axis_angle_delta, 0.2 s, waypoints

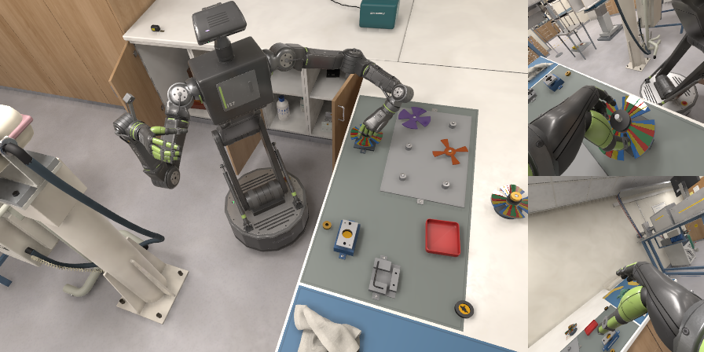R 416 -272 503, 40 89 -22, 89 -32 33, 96, tips 15 -12 123, 21 106 124, 4 106 125, -13 107 122, -28 104 102. L 343 452 70, -25 -6 -97, -21 98 0, 47, tips 15 -4 124, 15 -90 125, 6 -43 70, -10 -41 61, -22 -40 55. Base. Camera 1255 -221 1280, -60 12 -79, 39 91 -15

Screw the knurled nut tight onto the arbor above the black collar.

right position: 0.0 0.0 0.0
left position: 0.0 0.0 0.0; gripper: 4.8; thumb: 0.0 0.1 0.0; index: 0.0 -0.1 0.0; middle: 0.0 -0.1 0.4; ring: 0.0 0.1 0.3; little: 0.0 0.0 0.2
